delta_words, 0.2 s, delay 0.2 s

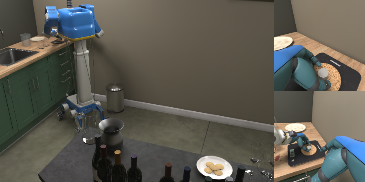R -867 939 3748, -47 85 -25, -46 0 89, 70, tips 15 -12 123, 15 101 125, 6 44 74. L -1041 1070 3845, 45 77 45, 70 0 -71, 28, tips 15 -17 124, 15 -77 125, 6 -44 74. Base. Camera 1127, 0 44 90, 100 0 0

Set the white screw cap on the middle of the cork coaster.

R right 0 open 1t500499500i500504498m500500500 L left 1 up 69 near 35 open 10t500507500i500494500m500500500 B500500500
